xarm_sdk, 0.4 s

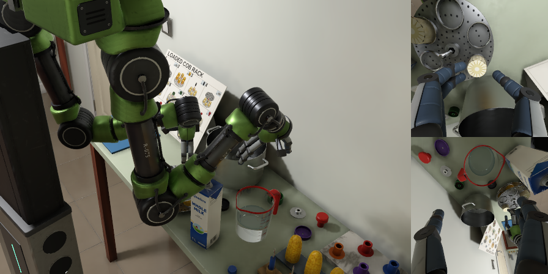R 445 -322 1167, 18 30 -94, -86 50 -1, 126, tips 0 -75 145, 12 74 147, -12 74 147. L 442 -9 991, 0 0 -100, 67 74 0, 48, tips 0 33 145, 12 -32 146, -12 -32 147. Base. Camera -398 -859 1902, 61 55 -57, 69 -72 3
right.set_servo_cartesian([445.2, -322.0, 1166.6, -179.4, 20.3, -120.0])
right.set_gripper_position(850)
right.move_thumb(0.0, -75.4, 145.3)
right.move_index(11.5, 73.7, 146.7)
right.move_middle(-11.5, 73.7, 146.7)
left.set_servo_cartesian([441.9, -9.0, 991.0, 179.7, 0.0, 138.1])
left.set_gripper_position(320)
left.move_thumb(0.0, 32.6, 144.8)
left.move_index(11.5, -31.9, 146.4)
left.move_middle(-11.5, -32.3, 146.5)
base.move(0.0, 0.0, 0.0)

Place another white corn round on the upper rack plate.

right.set_servo_cartesian([445.1, -321.9, 1166.8, -179.4, 20.3, -120.0])
right.move_thumb(0.0, -75.9, 145.6)
right.move_index(11.5, 73.6, 146.8)
right.move_middle(-11.5, 73.6, 146.8)
left.set_servo_cartesian([434.6, 86.6, 1005.1, 180.2, -0.2, 137.4])
left.set_gripper_position(346)
left.move_thumb(0.0, 35.2, 145.8)
left.move_index(11.5, -33.6, 146.4)
left.move_middle(-11.5, -32.9, 146.5)
base.move(0.0, 0.1, 0.0)
